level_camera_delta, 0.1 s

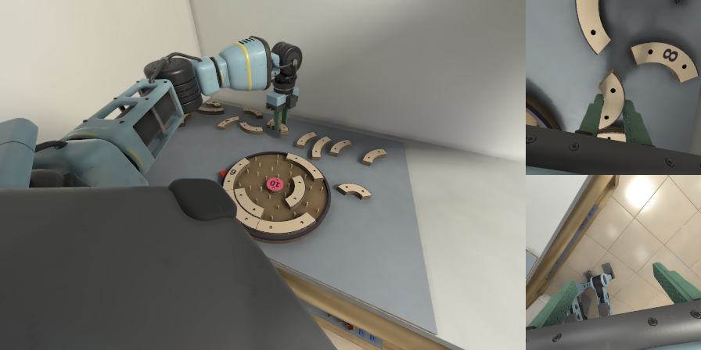R 376 227 -202, 0 100 0, 47 0 -88, 110. L 66 345 580, 1 100 0, 70 -1 72, 29. Base. Head 52 47. Camera 408, 0 73 68, 100 0 0

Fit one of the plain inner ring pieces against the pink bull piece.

L499484489500509500497 B500500500
